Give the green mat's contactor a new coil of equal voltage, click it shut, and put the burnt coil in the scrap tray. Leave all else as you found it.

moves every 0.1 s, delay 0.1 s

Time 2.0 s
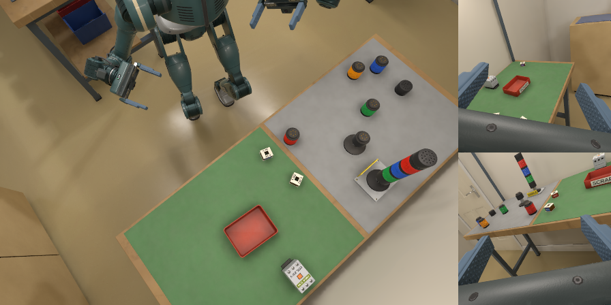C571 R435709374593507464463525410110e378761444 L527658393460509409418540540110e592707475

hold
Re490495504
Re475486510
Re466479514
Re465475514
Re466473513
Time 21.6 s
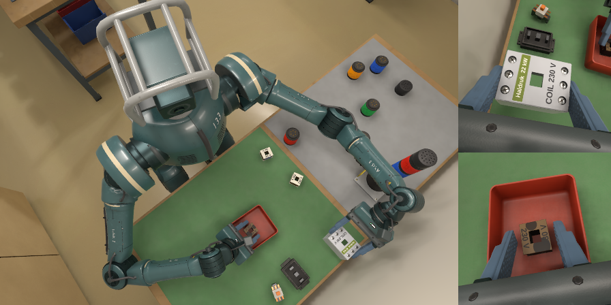C571 R516744265553572545564500423047e416729233 L579717253445570454436500577076e580704343

R512472512500495500500
R529481527500491500500
R539492538501488500500
R541498541501487500500
R542501541500487499500
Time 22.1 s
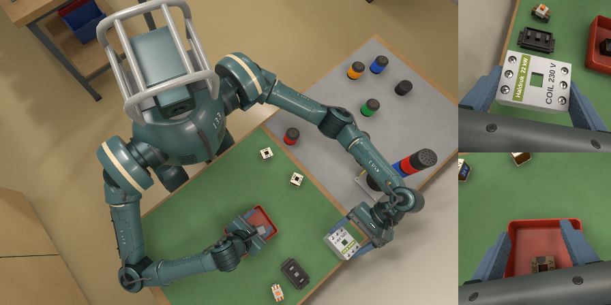C571 R527734276546572552574501433062e438726233 L579717253445570454436500577076e580704343

R542501541500487499500
R542501541501487499500
R541501539501487499500
R534502532500489499500
R525501524500492500500
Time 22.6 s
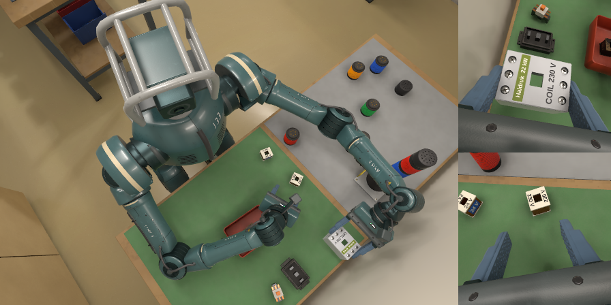C571 R550735299532571563589500454062e465723244 L579717253445570454436500577076e580704343

R513500512
R505500504
hold
R500500500500500499500
hold
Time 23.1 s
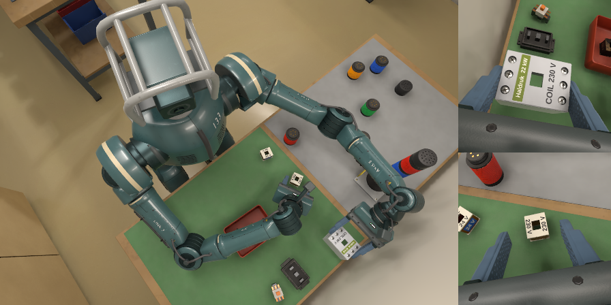C571 R553735302530571564590500457062e469722247 L579717253445570454436500577076e580704343

hold
R504511508500500500486
R508522516
R508526518
R506521512500501500460
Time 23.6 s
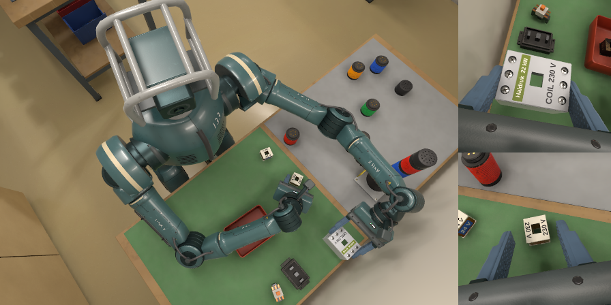C571 R556742307530571564590500457048e471725250 L579717253445570454436500577076e580704343

R503513507500501500460
R501505502500500500461
R500502500500500500500
hold
hold
